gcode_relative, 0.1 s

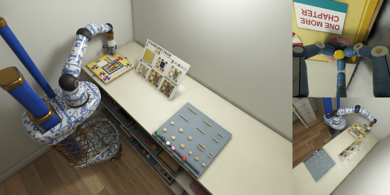R 587 323 23, 0 0 -100, 35 94 0, 17, tips 0 -22 132, 12 7 132, -12 7 132. Base. Camera -65 -833 983, 42 45 -79, 73 -68 0

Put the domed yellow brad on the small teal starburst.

G91 G1 X0.4 Y0.1 Z-0.2 A0.0 B0.0 C0.0 S2.2
